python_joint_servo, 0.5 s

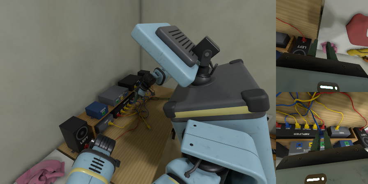R joints 104 59 -83 122 63 -68 43, 519 -222 178, 47 20 -86, -40 92 0, 13. L joints 111 67 -100 132 50 -70 73, 470 284 140, 50 0 -87, 0 100 0, 28. Torso joints 418. Base. Camera 111 492 706, 41 -77 -48, -89 -46 -1
right.servo_j([1.811, 1.032, -1.441, 2.130, 1.101, -1.180, 0.752])
right.gripper.move(0.013)
left.servo_j([1.938, 1.177, -1.743, 2.306, 0.878, -1.220, 1.275])
left.gripper.move(0.028)
torso.move(0.418)
base.move(0.000, 0.000, 0.000)

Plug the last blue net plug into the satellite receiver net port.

right.servo_j([1.807, 1.042, -1.442, 1.927, 1.035, -1.223, 0.930])
right.gripper.move(0.000)
